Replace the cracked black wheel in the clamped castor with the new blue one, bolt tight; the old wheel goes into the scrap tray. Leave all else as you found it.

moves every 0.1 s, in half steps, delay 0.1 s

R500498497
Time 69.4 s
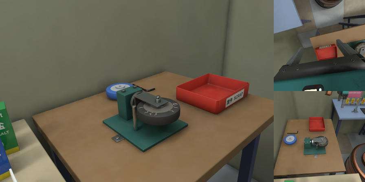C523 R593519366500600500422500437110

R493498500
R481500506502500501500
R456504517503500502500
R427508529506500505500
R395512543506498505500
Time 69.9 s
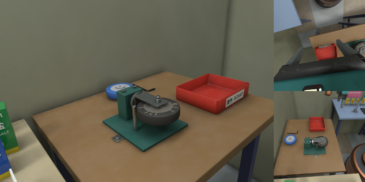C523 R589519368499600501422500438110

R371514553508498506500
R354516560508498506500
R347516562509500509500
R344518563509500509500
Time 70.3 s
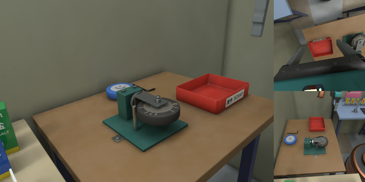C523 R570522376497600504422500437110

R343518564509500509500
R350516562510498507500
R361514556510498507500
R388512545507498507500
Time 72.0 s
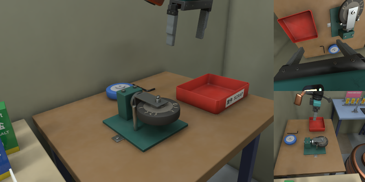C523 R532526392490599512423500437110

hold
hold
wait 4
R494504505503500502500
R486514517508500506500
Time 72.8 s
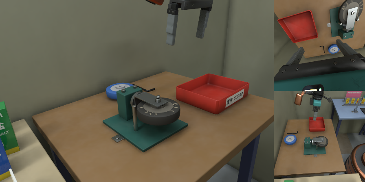C523 R532526392490599512423500437110

R467532535513502509500
R450550555518502516500
R433568575523504519500
R421582589526504521460
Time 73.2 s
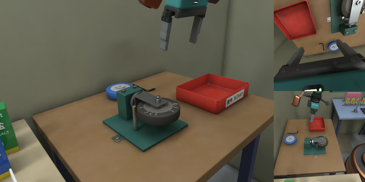C523 R526533399484597520422500437110

R414590596530504524460
R412596599531504522460
R412600599531504522460
R418602594531504522464
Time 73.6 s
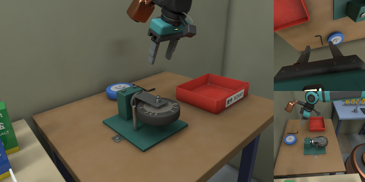C523 R513547415474590535421500439041

R431604579528504520500
R448598559523504516500
R467582535
R483560517510502507500
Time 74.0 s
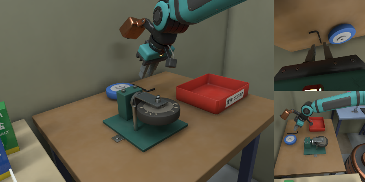C523 R503563426467582546419500441026

R494536505505500504500
hold
hold
hold
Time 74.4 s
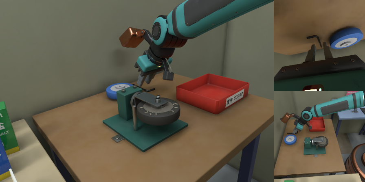C523 R502568427465581548419500441026

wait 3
R500504497
R500512497
R500520497
R500522497
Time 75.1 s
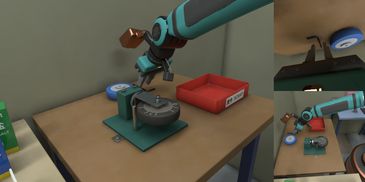C523 R502569427465581548419500441026

R500520497
R500516497
hold
hold
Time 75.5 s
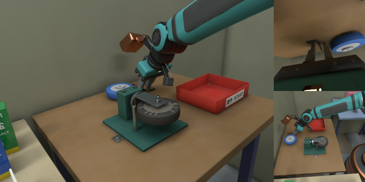C523 R502573426465581548419500441026

hold
R501500498500500500474
hold
R501500498
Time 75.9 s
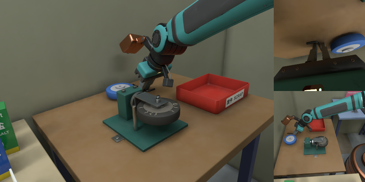C523 R502573426465581548419500441006

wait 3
R501486498
R501472496497500500500
R501452478487504511500
R503438455476506522500
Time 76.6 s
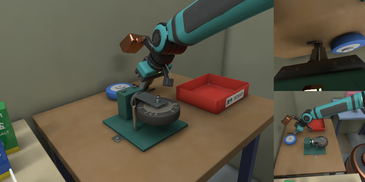C523 R502571426465581547419500441006

R506426420462508539500
R507420391449508550500
R506416371444504558500
R506416359440502563500
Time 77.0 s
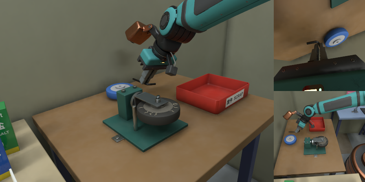C523 R503561415451581533419473447006

R504418355441498568500
R505422353440496573500
R506426354442496577500
R508430355444494581500
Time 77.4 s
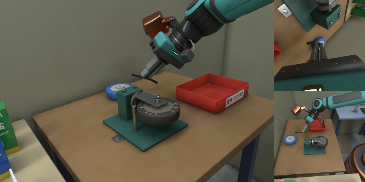C523 R504548390422562507440428465006

R510436359448496583500
R513444366451496585500
R513460386454500581500
R513478411461502571500
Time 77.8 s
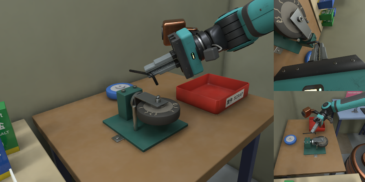C523 R505540371404528495473405485006

R509500443472502549500
R506518467
R503518485493500513500
hold
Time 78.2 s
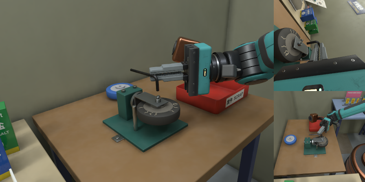C523 R507540363400501494499400499006

hold
hold
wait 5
R498502499
R498506499
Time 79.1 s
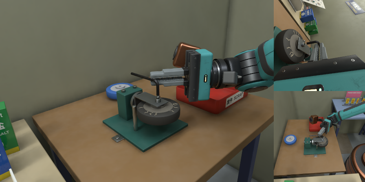C523 R507541362400500494500400500006

R500508500
R501508498
R501506498
R500506497
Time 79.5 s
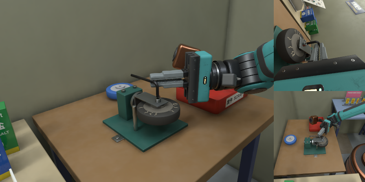C523 R507542362400500494500400500006

R500504497
R500504497
hold
hold
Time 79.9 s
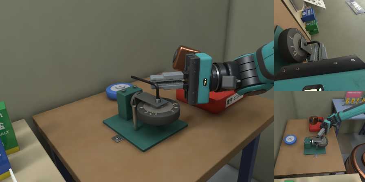C523 R507543362400500494500400500006

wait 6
R500500497
hold
R500502497
hold
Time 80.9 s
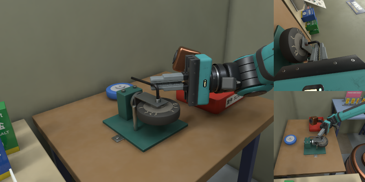C523 R507544362400500494500400500006

R500500497500500500516
hold
hold
hold
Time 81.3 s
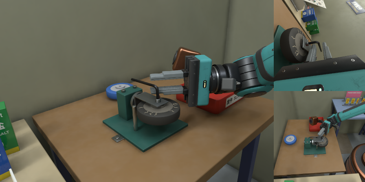C523 R506544362400500494500400500022

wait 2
R513498499
R526498499501500496500
R534496500504494488500
R533494499508488479500
R522488501515474459500
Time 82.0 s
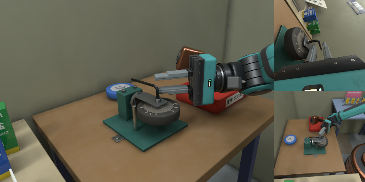C523 R511544362400505492495400498022

R509482501522462442500
R496476505532454422500
R490474510538452409478
R485476514545456399500
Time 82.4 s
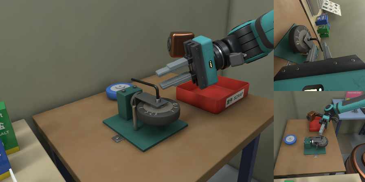C523 R511542363412540474464409481012

R484482518550460396500
R484494523554466394500
R486506527556472395500
R487522528555478404500
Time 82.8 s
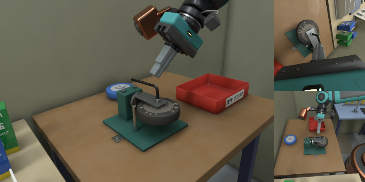C523 R508541366454586477430449450000

R491532526550484413500
R496536519539488432500
R499532512528492451500
R501522506515494472500
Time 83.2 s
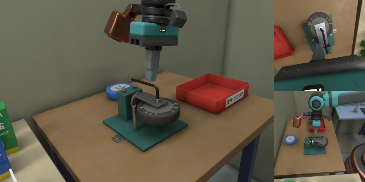C523 R507546370494600496422493438000

hold
R503502500504498495500
hold
hold
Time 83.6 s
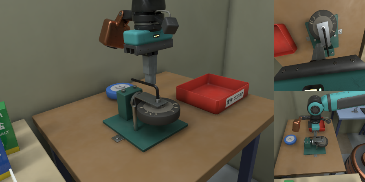C523 R507547370500600500423500436000

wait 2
R489498495
R478498489
R467498484500502500500
R463498476
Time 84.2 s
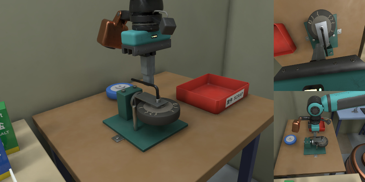C523 R504547369500600500423500436000

R461498465
R457498450
R461498428
R475498411500502500500
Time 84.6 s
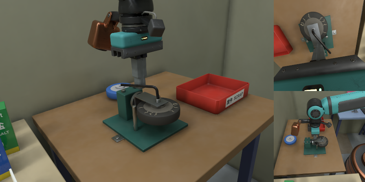C523 R498548363500600500423500437000

R508496397
R542496394
R576496412499502502500
R603496439
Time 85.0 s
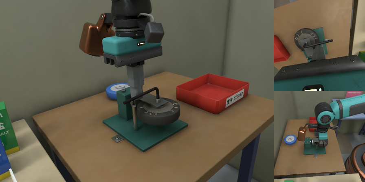C523 R502547348501600500422501437000

R617498485499504502500
R617498525
R594500568
R566498597500502500500
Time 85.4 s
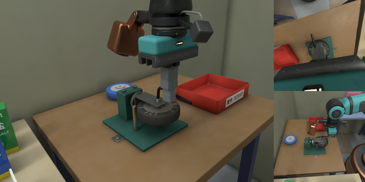C523 R520547350499600500421499439000

R523498612501502498500
R481498615501502498500
R438498596501502498500
R405498567
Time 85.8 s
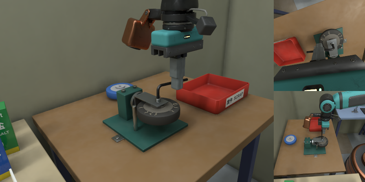C523 R519547365500600500420500440000

R388498523500502500500
R384498480
R402498437500504500500
R427496406
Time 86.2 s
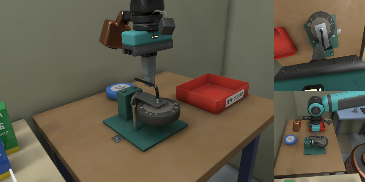C523 R502548366501600499420500441000

R471496386502504501500
R512496381
R558498396
R590498422499502502500
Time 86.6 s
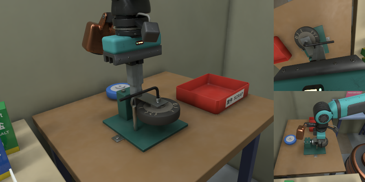C523 R500547349500600500419501442000

R612498465
R619498506
R606498552500502500500
R581498586
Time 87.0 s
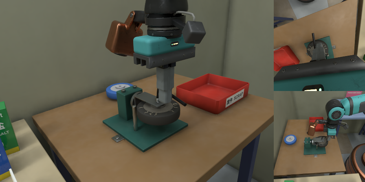C523 R517547347499600500418499443000

R541498608501504498500
R500498616
R454500605
R419498582500502500500
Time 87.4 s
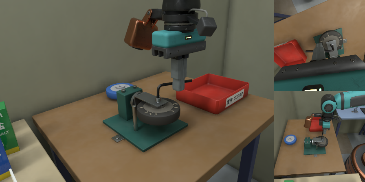C523 R520547364500600500417500444000

R394498542500502500500
R384498500
R393498453500502500500
R414496418
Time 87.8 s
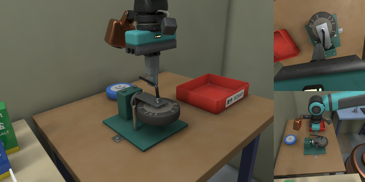C523 R504548368500600499417500445000

R452496392502504501500
R492496381
R541498389
R578498408500502500500
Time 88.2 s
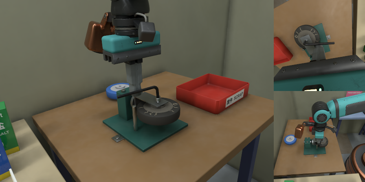C523 R499547351500600500416500446000

R606498448
R618498486
R611498533499502502500
R595498571500504500500
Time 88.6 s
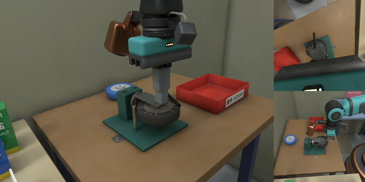C523 R516547346500600500415500447000

R558498601
R519498614
R472498611
R434498595500502500500
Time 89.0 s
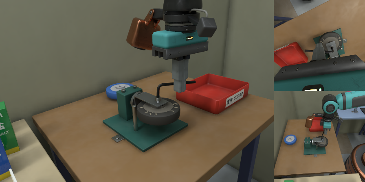C523 R521547362500600500415500448000

R402498558
R384498520500504500500
R387498473
R402498434
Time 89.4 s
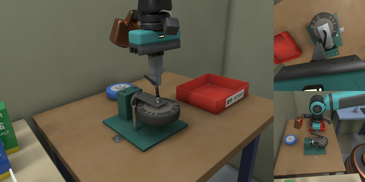C523 R506548369500600500414500449000

R436496400
R474496382502502501500
R523496383
R562498397500504500500
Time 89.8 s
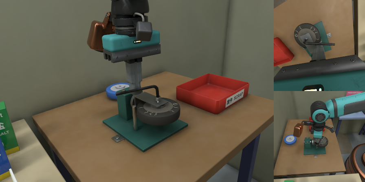C523 R498547353500600501413501450000

R596498431
R614498469
R616498517499502502500
R603498555
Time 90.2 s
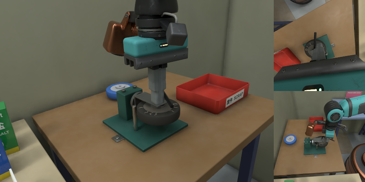C523 R514547345500600500413500451000

R573498590500502500500
R539498610
R499498610501504498500
R466500599
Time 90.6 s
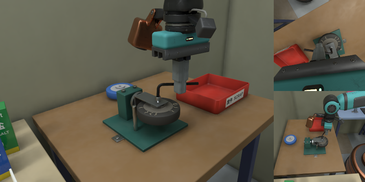C523 R522547360500600500412500452000

R445498574
R435498549
R439496527
R446496510
